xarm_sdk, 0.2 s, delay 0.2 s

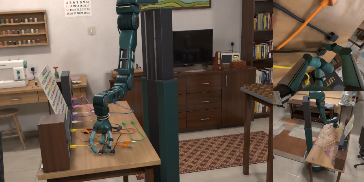R 405 211 9, 35 45 -82, 50 65 57, 43, tips 0 29 107, 26 15 153, -26 15 152. Base. Camera 1009 1494 628, -53 -82 -23, -83 55 -5
arm.set_servo_cartesian([405.1, 211.3, 8.7, 145.0, 0.2, 142.3])
arm.set_gripper_position(245)
arm.move_thumb(0.0, 29.4, 106.6)
arm.move_index(25.7, 14.8, 152.6)
arm.move_middle(-25.7, 14.9, 152.2)
base.move(0.0, 0.0, 0.0)

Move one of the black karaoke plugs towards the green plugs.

arm.set_servo_cartesian([404.9, 211.3, 9.3, 145.0, 0.3, 142.5])
arm.set_gripper_position(140)
arm.move_thumb(0.0, 29.2, 106.1)
arm.move_index(11.7, 6.9, 149.6)
arm.move_middle(-11.7, 6.9, 150.2)
base.move(-0.1, 0.1, 0.0)
